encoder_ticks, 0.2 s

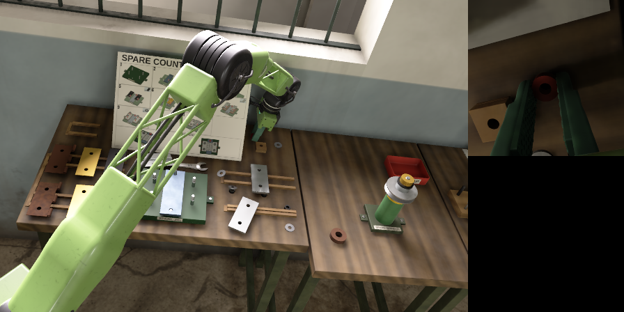R joints -2 50 76 11 61 -132, 987 66 1, -13 16 -98, 79 61 0, 21. Torso joints 539. Base. Camera -87 -463 1003, 64 35 -68, 60 -79 15
2029,2621,2914,2172,2743,545,21,539,0,0,2048

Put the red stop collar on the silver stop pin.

2030,2613,2907,2170,2757,547,10,539,0,0,2048
